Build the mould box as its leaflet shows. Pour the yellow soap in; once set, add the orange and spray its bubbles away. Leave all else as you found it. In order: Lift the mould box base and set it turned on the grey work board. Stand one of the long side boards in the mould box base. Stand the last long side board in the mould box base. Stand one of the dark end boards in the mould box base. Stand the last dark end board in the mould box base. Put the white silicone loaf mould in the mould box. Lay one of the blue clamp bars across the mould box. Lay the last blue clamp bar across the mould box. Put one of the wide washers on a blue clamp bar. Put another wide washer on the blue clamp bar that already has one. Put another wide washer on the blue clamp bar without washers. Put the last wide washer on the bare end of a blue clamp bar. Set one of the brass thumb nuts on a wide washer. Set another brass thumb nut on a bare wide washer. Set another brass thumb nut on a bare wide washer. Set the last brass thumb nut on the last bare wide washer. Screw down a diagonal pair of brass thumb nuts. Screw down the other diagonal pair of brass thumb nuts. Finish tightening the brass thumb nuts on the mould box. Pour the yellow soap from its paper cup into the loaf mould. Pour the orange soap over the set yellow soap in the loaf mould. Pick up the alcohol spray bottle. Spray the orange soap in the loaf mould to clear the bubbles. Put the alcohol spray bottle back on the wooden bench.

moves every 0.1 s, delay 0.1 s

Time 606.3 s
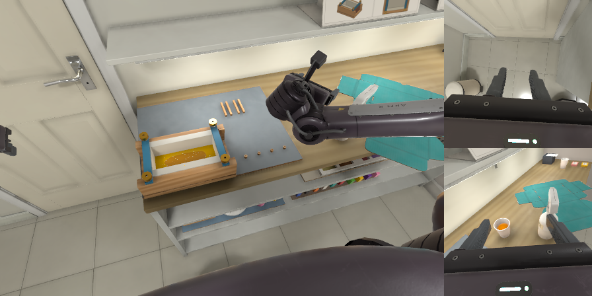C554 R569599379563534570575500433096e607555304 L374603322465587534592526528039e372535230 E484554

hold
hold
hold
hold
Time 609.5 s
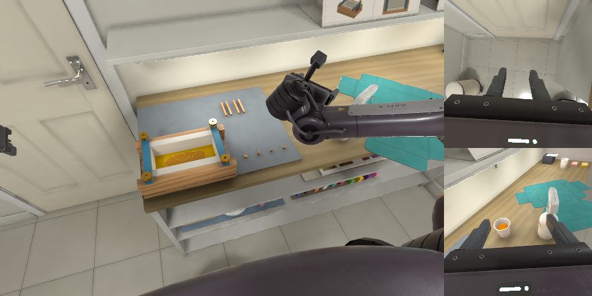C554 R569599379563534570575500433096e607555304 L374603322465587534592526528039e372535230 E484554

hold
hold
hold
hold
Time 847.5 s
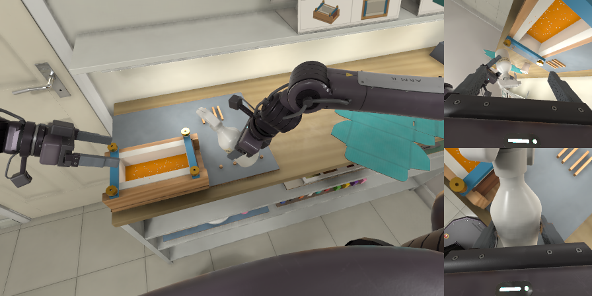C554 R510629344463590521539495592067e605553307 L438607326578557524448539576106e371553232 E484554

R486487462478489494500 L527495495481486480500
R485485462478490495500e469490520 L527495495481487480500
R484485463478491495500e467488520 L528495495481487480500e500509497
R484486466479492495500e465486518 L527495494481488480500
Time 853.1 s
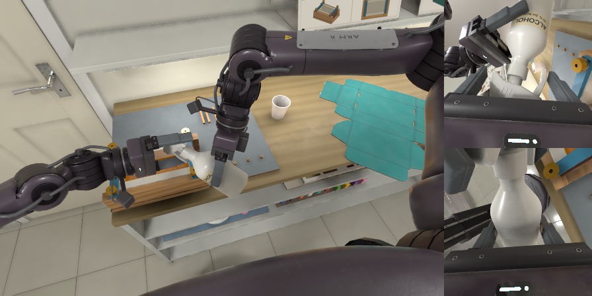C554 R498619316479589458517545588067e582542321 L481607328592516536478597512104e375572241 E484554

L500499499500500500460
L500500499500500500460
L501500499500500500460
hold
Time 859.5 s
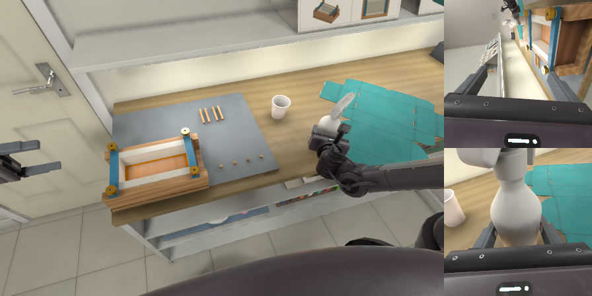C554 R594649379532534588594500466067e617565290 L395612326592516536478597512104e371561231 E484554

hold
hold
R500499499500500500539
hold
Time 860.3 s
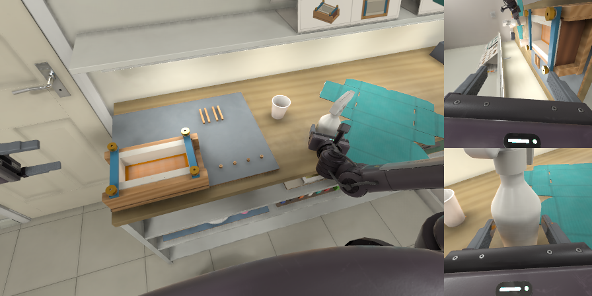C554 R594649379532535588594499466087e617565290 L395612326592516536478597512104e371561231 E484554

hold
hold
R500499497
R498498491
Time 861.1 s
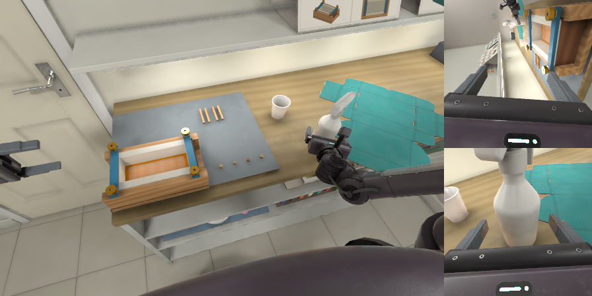C554 R592648374532535588594499466106e618565289 L396612326592516536478597512104e371561231 E484554

R492491477
R494493483e500505498
R496495488501500500500e501506496
R498497493e500503499
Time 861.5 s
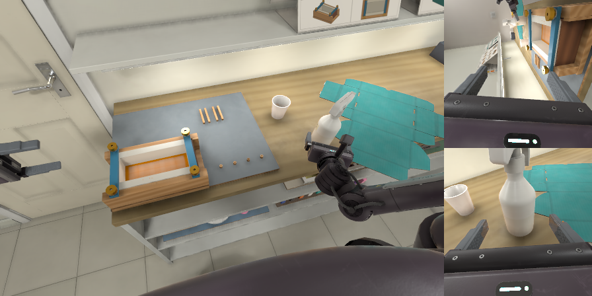C554 R588644364532535588594499466106e619565287 L395612326592516536478597512104e371561231 E484554

hold
hold
hold
hold
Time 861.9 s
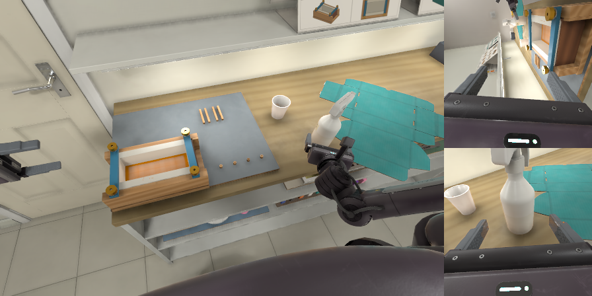C554 R588643363532534588594500466106e619566287 L395612326592516536478597512104e371561231 E484554

hold
hold
hold
R499500499
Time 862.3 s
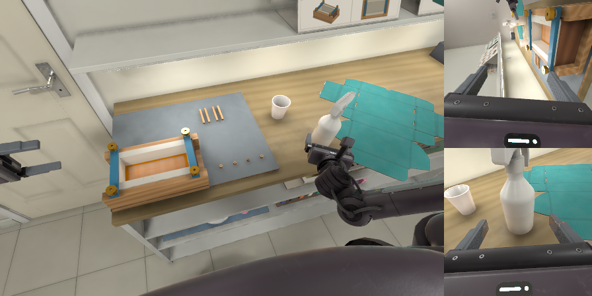C554 R588643363532534588594500466106e619566287 L396612326592516536478597512104e371561231 E484554

hold
hold
R501499499
hold
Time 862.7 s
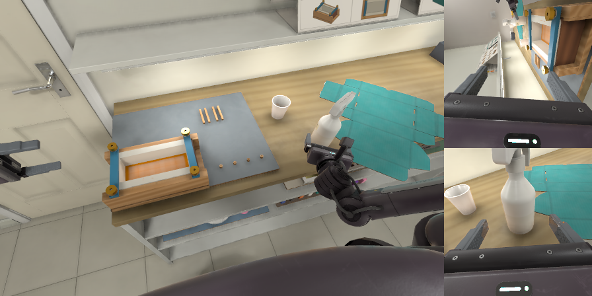C554 R588643363532534588594500466106e618566287 L395612326592516536478597512104e371561231 E484554

hold
hold
hold
hold
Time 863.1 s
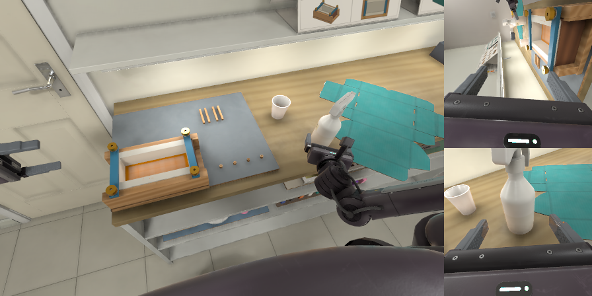C554 R588643363532534588594500466106e618566287 L395612326592516536478597512104e371561231 E484554

hold
hold
hold
hold
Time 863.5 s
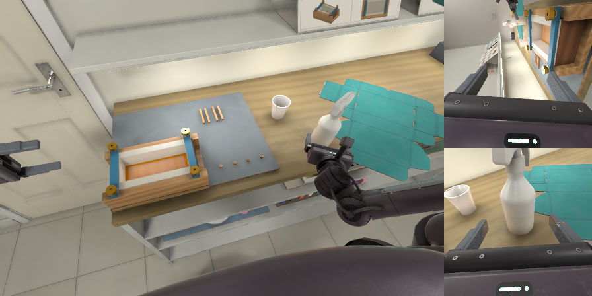C554 R588643363532534588594500466106e618566287 L395612326592516536478597512104e371561231 E484554

done
